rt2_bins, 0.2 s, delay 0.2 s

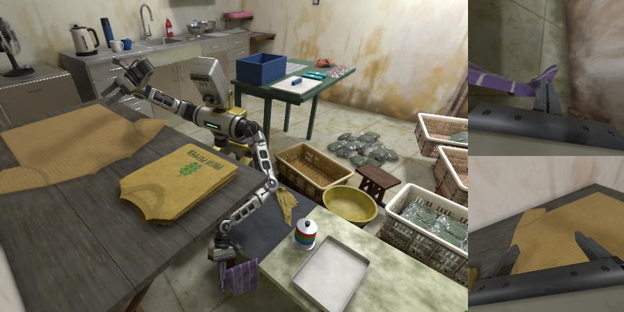R 514 -226 640, 81 -35 -46, -39 -92 1, 110. L 604 406 23, 54 32 -78, 82 -41 40, 2. Base. Camera 1018 773 1003, -68 -47 -56, -56 83 -2

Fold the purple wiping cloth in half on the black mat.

0 128 128 128 128 128 128 0 128 128 128 128 128 128 255 128 128 128
